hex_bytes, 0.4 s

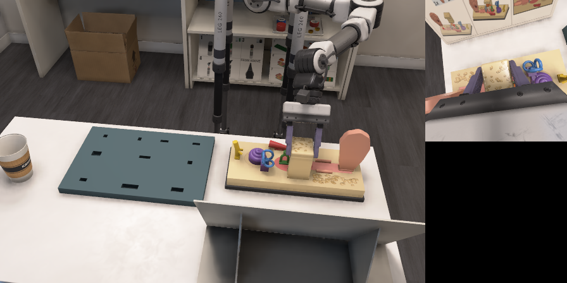R 224 693 762, -8 79 -61, -99 0 13, 56. Base. Camera 813, 0 65 76, 100 0 0

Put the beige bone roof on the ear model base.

8078017F6800800800592800800800
